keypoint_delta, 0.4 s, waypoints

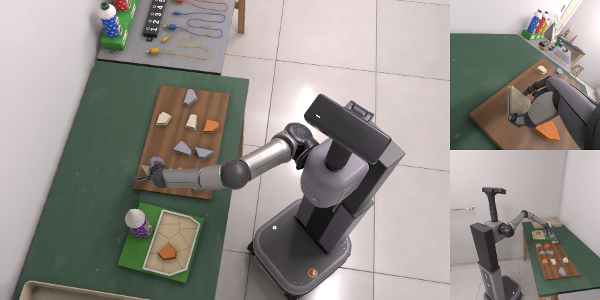R -304 1626 733, -35 94 1, 1 0 100, 28, tips 13 11 104, 12 67 105, 5 37 54, -8 34 49. Base. Camera 2614, -1 89 45, 100 1 0

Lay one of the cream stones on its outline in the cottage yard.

R522495480519500486494500452t501508499i502492499m500501499r500501499 B500500500
